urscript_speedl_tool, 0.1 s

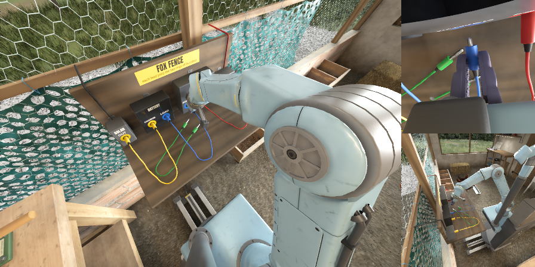R -40 440 405, -25 91 34, 80 0 61, 12. Camera 506, 0 84 54, 100 0 0

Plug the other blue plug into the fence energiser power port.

speedl(in_tool([0.012, 0.001, -0.004, 0.00, 0.00, 0.00]), a=5)
rq_move(253)
